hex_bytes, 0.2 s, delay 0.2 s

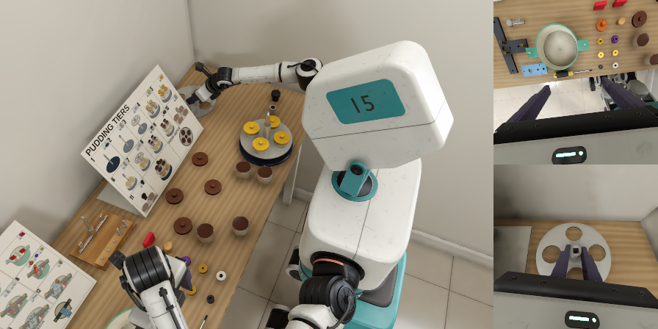R -212 1101 1150, -56 74 37, 55 0 84, 26. L -157 862 240, 0 100 0, 38 0 92, 128. Base. Camera 1123, 0 80 60, 100 -1 0

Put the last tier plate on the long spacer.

8B68236887627F58AFFD1800800800800800800000800800800
